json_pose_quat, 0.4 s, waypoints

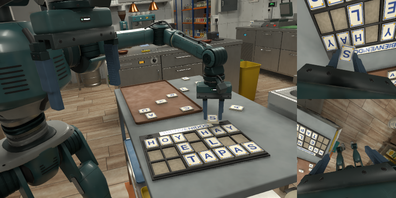R 412 -61 302, 0 0 -100, 0 -100 0, 110. L 453 401 55, -1 0 -100, -92 -38 2, 39. Base. Camera 698 -271 404, -57 74 -36, 81 58 -9
{"right": {"position": [0.412, -0.061, 0.302], "rotation": [0.000, 1.000, 0.000, 0.000], "gripper": 0.110}, "left": {"position": [0.453, 0.401, 0.055], "rotation": [0.006, 0.831, -0.556, -0.005], "gripper": 0.039}, "base": [0.000, 0.000, 0.000]}

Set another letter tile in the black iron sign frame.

{"left": {"position": [0.535, 0.379, 0.048], "rotation": [0.001, 0.911, -0.413, -0.001], "gripper": 0.001}}
